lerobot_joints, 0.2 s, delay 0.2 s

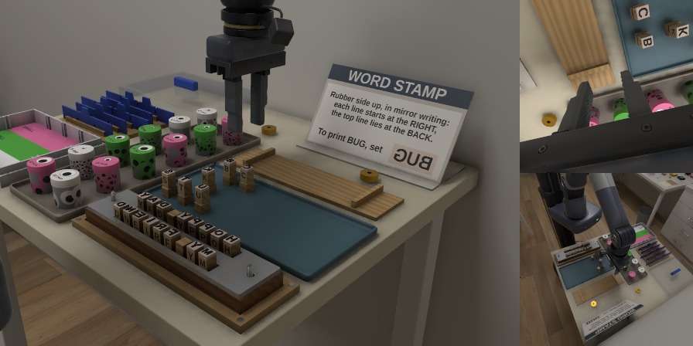R joints 22 47 76 0 58 -90, 531 -191 77, -1 1 -100, -92 38 1, 36. Torso joints 500. Base. Camera -165 -457 333, 86 30 -41, 34 -94 1
{"j1.pos": 22.2, "j2.pos": 46.5, "j3.pos": 76.1, "j4.pos": 0.2, "j5.pos": 58.0, "j6.pos": -89.6, "grip.pos": 33, "t1.pos": 500.1, "forward.pos": 0.0, "left.pos": 0.0, "turn_left.pos": 0.0}

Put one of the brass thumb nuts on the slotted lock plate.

{"j1.pos": 17.6, "j2.pos": 59.1, "j3.pos": 51.7, "j4.pos": 0.3, "j5.pos": 69.6, "j6.pos": -85.1, "grip.pos": 33, "t1.pos": 500.1, "forward.pos": -0.1, "left.pos": -0.1, "turn_left.pos": 0.0}
